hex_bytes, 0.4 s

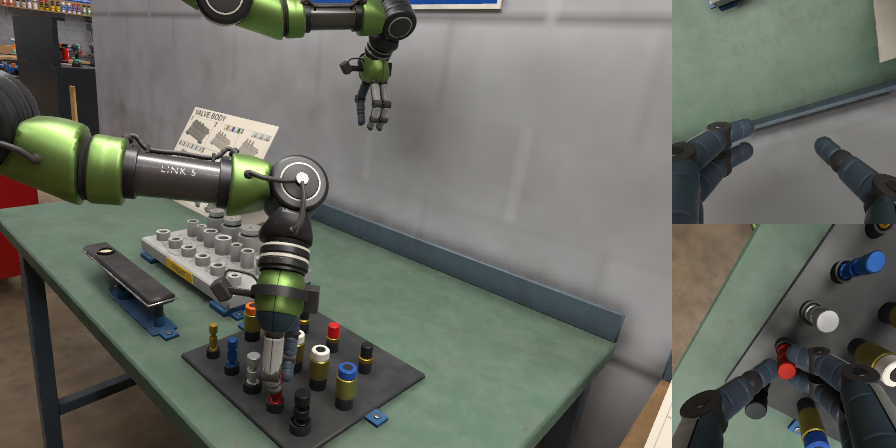R -42 387 528, 0 100 6, 7 -6 100, 6, tips 0 -13 145, 12 11 147, -12 10 147. L 87 128 1149, 0 100 0, -39 0 92, 53, tips 0 36 146, 12 -34 147, -12 -34 147. Base. Camera 440, 3 32 95, 100 -9 0

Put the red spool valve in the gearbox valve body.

80282C7288018077D6FFF8008008008008008008007F47FF800800800800800800934800800800800800800800800800800800800
